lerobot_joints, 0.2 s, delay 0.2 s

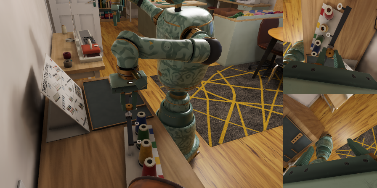R joints 157 75 -122 115 -118 137 -172, 360 -385 335, 0 0 -100, -34 -94 0, 110. L joints 130 69 -116 71 141 -121 133, 476 551 267, 1 0 -100, 100 2 1, 25. Torso joints 326. Base. Camera 581 1083 666, -23 -81 -54, -96 26 1
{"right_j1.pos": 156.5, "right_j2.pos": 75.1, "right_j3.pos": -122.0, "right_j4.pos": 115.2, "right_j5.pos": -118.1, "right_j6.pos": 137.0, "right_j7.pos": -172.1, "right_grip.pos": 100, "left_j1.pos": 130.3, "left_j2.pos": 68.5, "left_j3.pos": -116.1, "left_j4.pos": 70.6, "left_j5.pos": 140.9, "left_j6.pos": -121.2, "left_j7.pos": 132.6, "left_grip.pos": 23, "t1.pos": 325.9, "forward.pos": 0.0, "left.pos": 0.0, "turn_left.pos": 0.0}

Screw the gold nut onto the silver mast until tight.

{"right_j1.pos": 156.6, "right_j2.pos": 75.1, "right_j3.pos": -122.0, "right_j4.pos": 115.2, "right_j5.pos": -118.1, "right_j6.pos": 137.0, "right_j7.pos": -172.1, "right_grip.pos": 100, "left_j1.pos": 129.7, "left_j2.pos": 67.9, "left_j3.pos": -116.2, "left_j4.pos": 70.1, "left_j5.pos": 141.0, "left_j6.pos": -121.1, "left_j7.pos": 132.5, "left_grip.pos": 0, "t1.pos": 325.9, "forward.pos": 0.0, "left.pos": -0.1, "turn_left.pos": 0.0}
